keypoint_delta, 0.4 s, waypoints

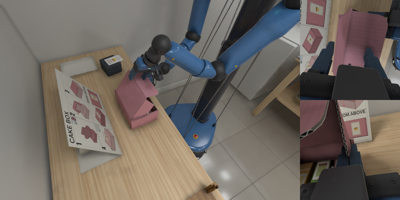R -88 629 641, -88 14 -45, -45 -1 89, 7. L -41 513 564, -43 89 17, 84 33 43, 64. Base. Camera 745, 3 77 63, 100 -4 0

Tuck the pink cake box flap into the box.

R499500499498499505502499497 L468543483505491504547524526 B500500500
